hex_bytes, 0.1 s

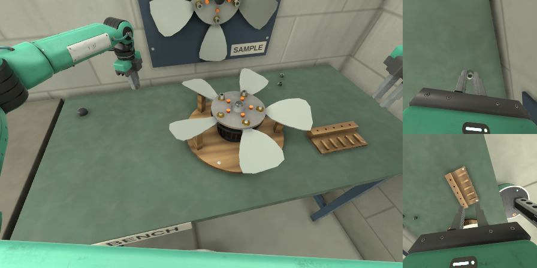R 497 325 399, -1 100 0, -3 0 -100, 26. L -273 455 647, -1 100 0, 29 0 96, 16. Base. Head 3 50. Camera 533, 0 77 64, 100 0 0

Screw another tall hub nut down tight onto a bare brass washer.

800800800800800800C336F87C97847FD7F2693FFB800800800800800
